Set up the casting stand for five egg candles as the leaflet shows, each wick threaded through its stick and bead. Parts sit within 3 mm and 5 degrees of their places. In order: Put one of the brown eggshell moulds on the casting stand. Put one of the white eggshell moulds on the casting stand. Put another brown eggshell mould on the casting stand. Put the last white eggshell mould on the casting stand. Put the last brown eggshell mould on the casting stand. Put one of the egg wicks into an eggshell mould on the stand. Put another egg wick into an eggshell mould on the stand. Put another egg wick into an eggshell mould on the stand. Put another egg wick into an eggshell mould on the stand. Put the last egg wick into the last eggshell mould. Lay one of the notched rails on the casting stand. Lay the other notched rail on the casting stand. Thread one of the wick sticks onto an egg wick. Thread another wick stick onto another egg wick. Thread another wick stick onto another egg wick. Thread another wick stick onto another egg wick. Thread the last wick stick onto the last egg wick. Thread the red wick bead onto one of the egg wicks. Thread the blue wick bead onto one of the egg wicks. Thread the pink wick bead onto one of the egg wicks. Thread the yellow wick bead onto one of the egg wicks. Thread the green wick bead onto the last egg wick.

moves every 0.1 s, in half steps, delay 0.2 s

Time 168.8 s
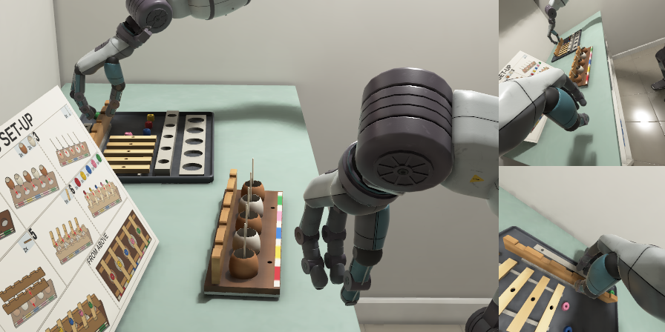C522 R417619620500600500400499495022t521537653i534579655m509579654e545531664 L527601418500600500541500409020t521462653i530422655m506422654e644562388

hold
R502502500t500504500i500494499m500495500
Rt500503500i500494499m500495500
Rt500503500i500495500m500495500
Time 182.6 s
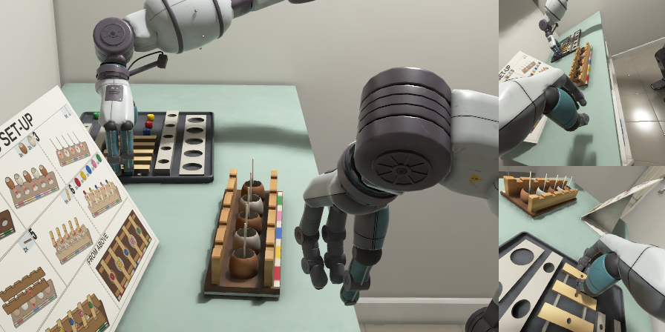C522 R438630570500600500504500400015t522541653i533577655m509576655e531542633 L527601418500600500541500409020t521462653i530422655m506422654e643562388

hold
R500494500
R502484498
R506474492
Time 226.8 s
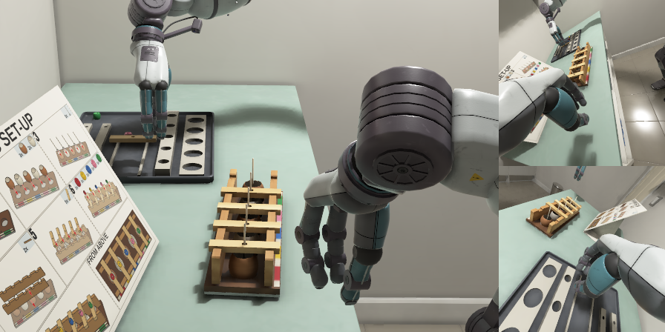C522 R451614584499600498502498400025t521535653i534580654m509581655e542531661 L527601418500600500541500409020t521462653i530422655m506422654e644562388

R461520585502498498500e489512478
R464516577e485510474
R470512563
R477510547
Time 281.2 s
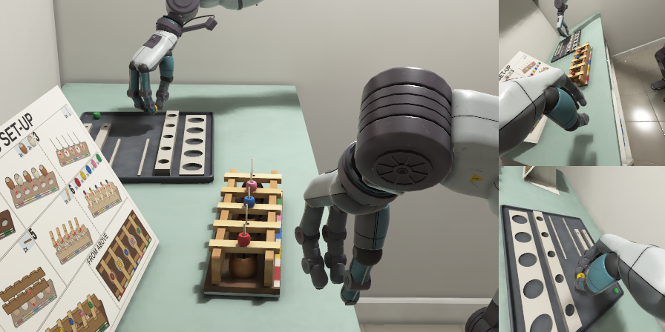C522 R446618632500600500429500430009t522542653i534572655m509571655e562523685 L527601418500600500541500409020t521462653i530422655m506422654e643562388

R525488391498518500500
R527492391500518500500
R525488391500518502500
R525486391500518502500
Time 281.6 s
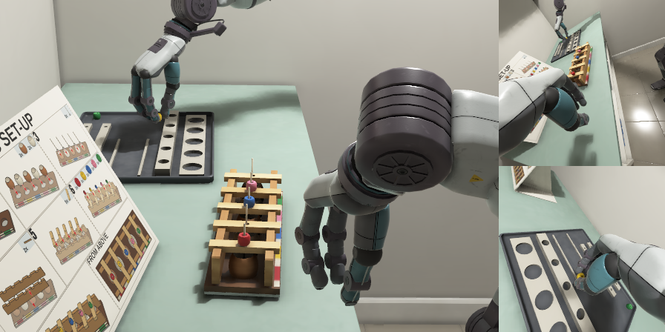C522 R452615605500600500419500441009t522542653i534572655m509571655e559519683 L527601418500600500541500409020t521462653i530422655m506422654e643562388

R525488389500518500500e467498469
R527488391500518500500e465500465
R529488391500518500500e465508463
R531486393500518500500e465512459
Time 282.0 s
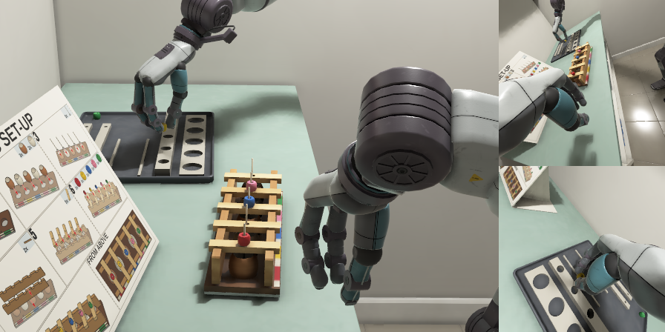C522 R458613584500600500413500451009t522542653i534572655m509571655e553518677 L527601418500600500541500409020t521462653i530422655m506422654e643562388

R537490395500516500500e463514455
R541486397500516502500e463514453
R547488397500518500500e462514447
R549488397500518500500e460514441
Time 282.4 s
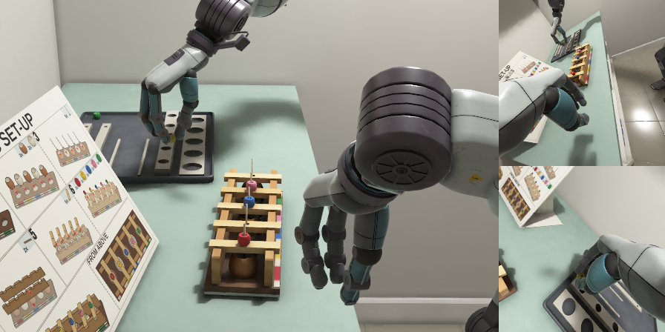C522 R465610561499600500407499463009t522542653i534572655m509571655e545521667 L527601418500600500541500409020t521462653i530422655m506422654e643562388

R549486399500516500500e460514435
R549490399500516500500e458516427
R549488399500516500500e458514419
R551490399502516500500e459514411
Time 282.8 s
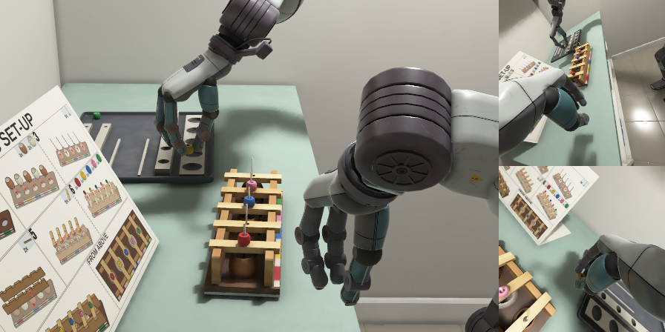C522 R476607539499600500403499475009t522542653i534572655m509571655e536524653 L527601418500600500541500409020t521462653i530422655m506422654e643562388

R551488397502518500500e461514405
R551488397500518500500e463514399
R549488399500516500500e467512395
R549490401502516500500e471514391
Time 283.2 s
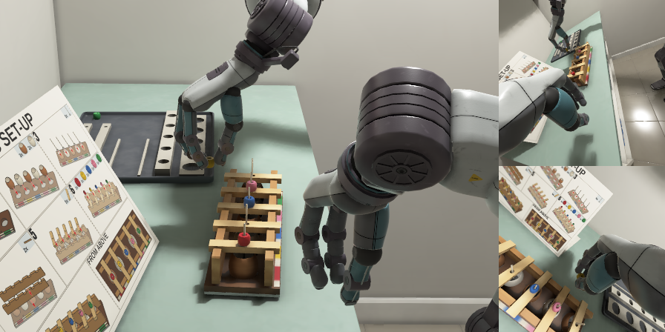C522 R487605517499600500401499488009t522542653i534572655m509571655e528527633 L527601418500600500541500409020t521462653i530422655m506422654e643562388

R547490405502516500500e477514391
R540492419502514500500e485512406
R532494433500510500500e490510422
R525500451500508500500e496508440
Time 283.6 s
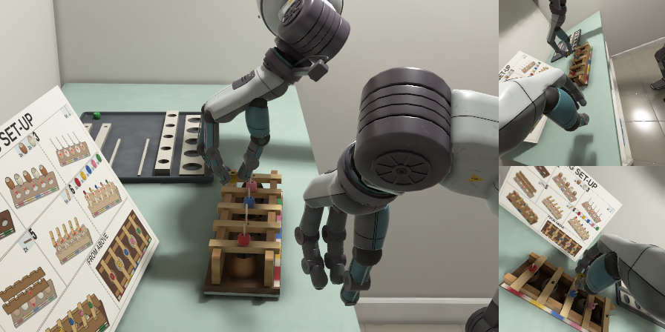C522 R497603497499600501400499500009t522542653i534572655m509571655e523530611 L527601418500600500541500409020t521462653i530422655m506422654e643562388

R519504469
R509506482500502500500
R502510494
R500510500
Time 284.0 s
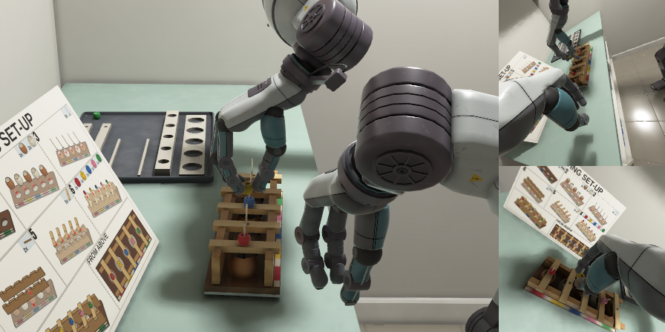C522 R501603489500600501400499504009t522542653i534572655m509571655e522532602 L527601418500600500541500409020t521462653i530422655m506422654e643562388

R500506500
hold
R500502500
hold
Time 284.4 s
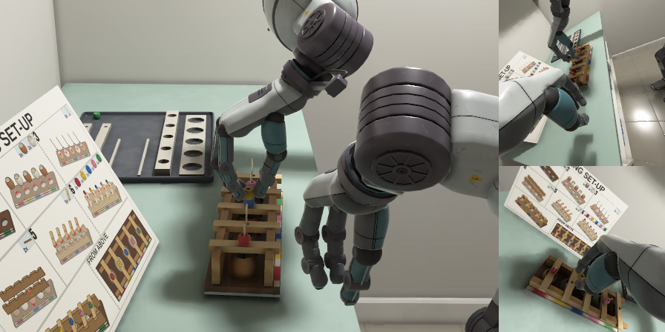C522 R501605488500600501400500504009t522542653i534572655m509571655e523533601 L527601418500600500541500409020t521462653i530422655m506422654e643562388

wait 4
R498504502
R498508502500502498500
R498514502
R496518500500500498500
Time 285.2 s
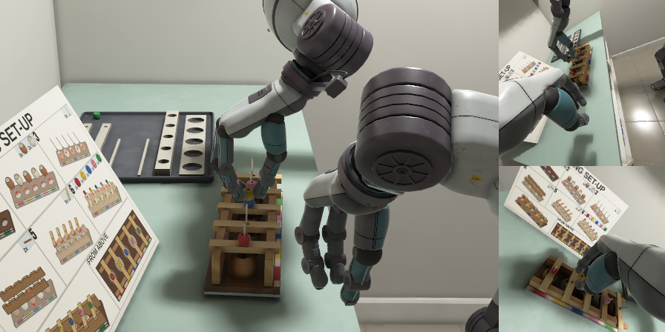C522 R501605489500600501400500505009t522542653i534572655m509571655e523534601 L527601418500600500541500409020t521462653i530422655m506422654e643562388

R498522500
R500522500
R502522500
R500522500e502506498
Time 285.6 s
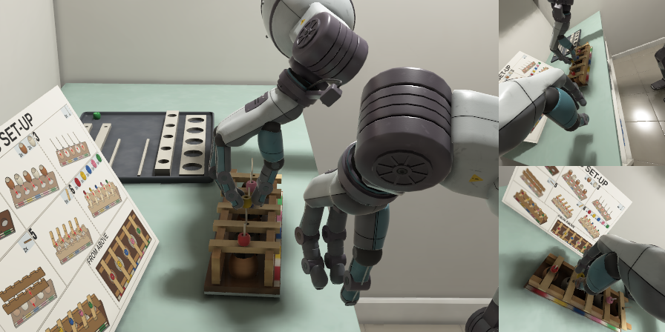C522 R501609489501600501400501505009t522542653i534572655m509571655e523536601 L527601418500600500541500409020t521462653i530422655m506422654e643562388

R500520500e500504498
R500518500
R500516500
R498508500
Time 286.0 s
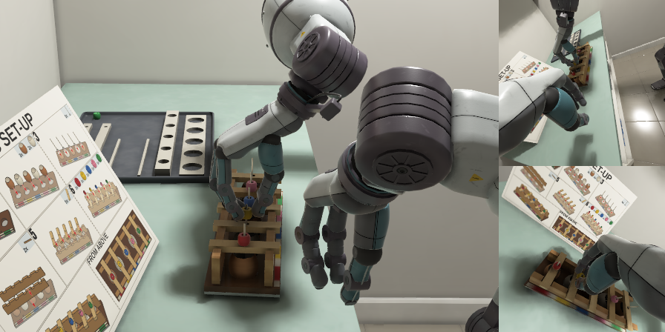C522 R501614489501600501400501505009t522542653i534572655m509571655e524538601 L527601418500600500541500409020t521462653i530422655m506422654e643562388

hold
hold
hold
hold
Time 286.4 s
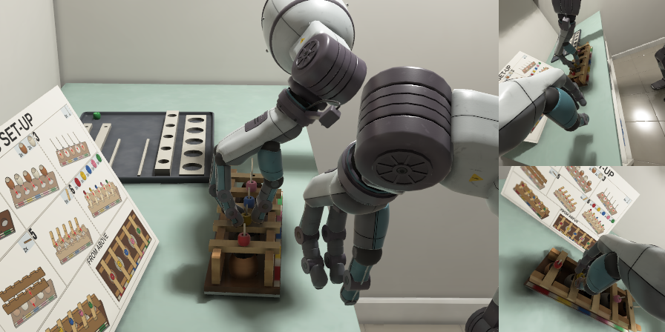C522 R501616489501600501400501505009t522542653i534572655m509571655e524538601 L527601418500600500541500409020t521462653i530422655m506422654e643562388

Rt500503499m500499499
Rt500501500i500499500m500499500
R500500500500498500500t500499500i500501500m500501500
Rt500499500
Rt500499500i500502500m500501500
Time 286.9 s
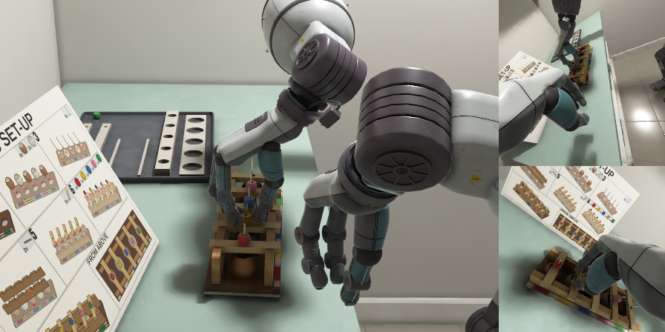C522 R501616489501600501400501504011t522541654i534572655m509572655e524538601 L527601418500600500541500409020t521462653i530422655m506422654e643562388

Rt500499500i500502500m500502500
Rt500495500i500506500m500506500
R500498500t500494500i500508500m500508500
R500486500t500496500i500506500m500505500
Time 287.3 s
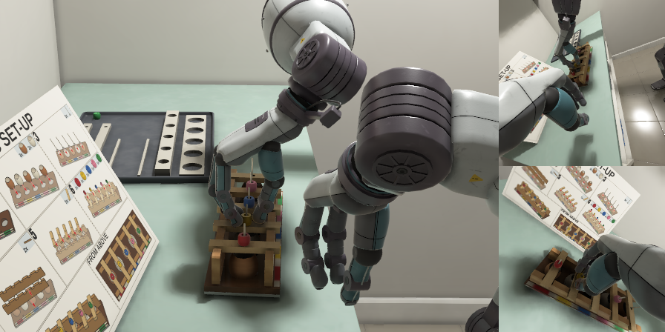C522 R501616489501600501400501504016t521539653i534575655m509575655e524538601 L527601418500600500541500409020t521462653i530422655m506422654e643562388

R500472500500502500500t500499500i500502500
R500450500e494472502
R502436500t500501500e492464504
R500442500e494470504
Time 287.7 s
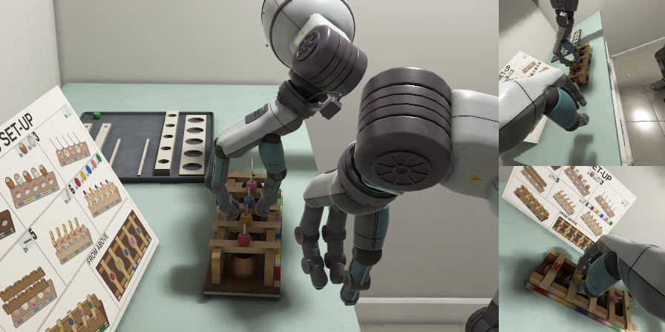C522 R501610489501600501400501505025t521535653i534580655m509580655e523535601 L527601418500600500541500409020t521462653i530422655m506422654e643562388

R500466500e496482502
R500484500
hold
hold
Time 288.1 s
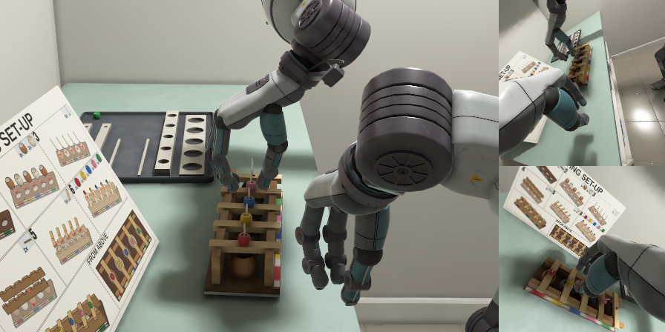C522 R501601489501600501400501505024t521536653i534580655m509580655e522531602 L527601418500600500541500409020t521462653i530422655m506422654e643562388

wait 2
Rt500495501i500507502m499496497
Rt499480502i497523503m498482482
Rt500467502i493536501m498475461
Rt500459497i489538496m499483452
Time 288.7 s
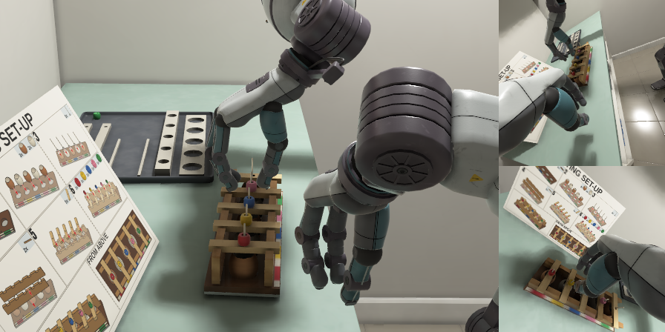C522 R501601489501600501400501505032t521529655i533590657m508573649e522531602 L527601418500600500541500409020t521462653i530422655m506422654e643562388

Rt501470496i492526495m501493460
Rt501483496i495513496m501500480
Rm501499491
hold
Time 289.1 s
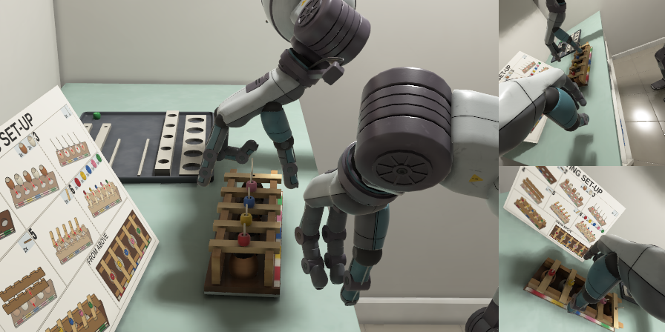C522 R501601489501600501400501505082t522489652i523629653m508555596e522531602 L527601418500600500541500409020t521462653i530422655m506422654e643562388

hold
R500492500t499509502i499490502
R500484502t499513502i499486502
R496476510t500515501i500486501
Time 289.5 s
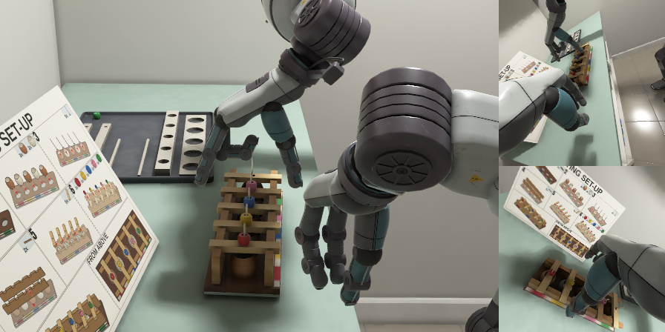C522 R501600489501600501400501505081t522488652i522627653m508554593e522531602 L527601418500600500541500409020t521462653i530422655m506422654e643562388

R489476520t500512500i500489500
R479476535t500510500i500490500
R472482553t500509500i500490497e502482554
R464492569t500509495i500489491e508482570
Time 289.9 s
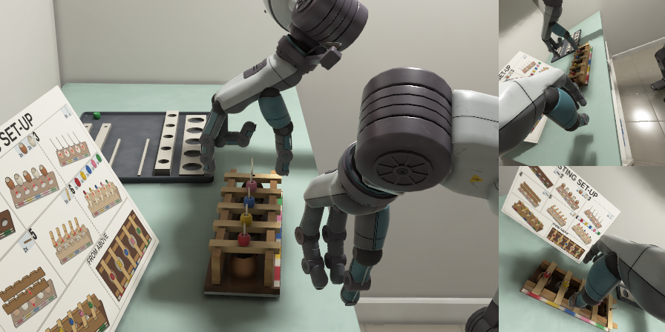C522 R498595493501600501400501505055t521506653i521609655m508554593e522528607 L527601418500600500541500409020t521462653i530422655m506422654e643562388

R455502583500498500500t501510488i502490486e514488582
R449510593t502509484i503491484e517494589
R449518597t502506488i503492490e521498589
R447518596t502506491i502491495e525498587
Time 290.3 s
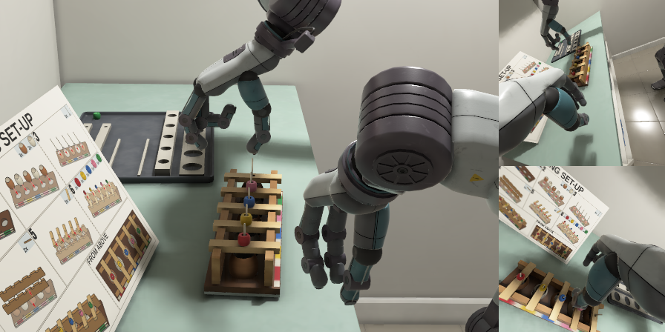C522 R489595510501600501400501504034t523519642i524594640m508554593e525525624 L527601418500600500541500409020t521462653i530422655m506422654e643562388

R445516596t500508495i501490499e529496585
R447518596t500510497i500495500e532498581
R449518597498498500500t500509499i501496500e534498577
R447518598i500498500e534496573
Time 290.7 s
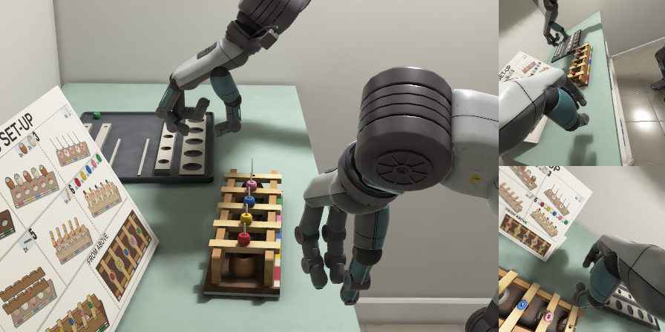C522 R478599531501600501400501504020t524528633i526583635m508554593e531525642 L527601418500600500541500409020t521462653i530422655m506422654e644562388

R447520598t500501500e534496565
R447520596500500502500t500501500e534498559
R447518596t500497500e534496555
R449520599t500501499i500497499m500500498e532498551
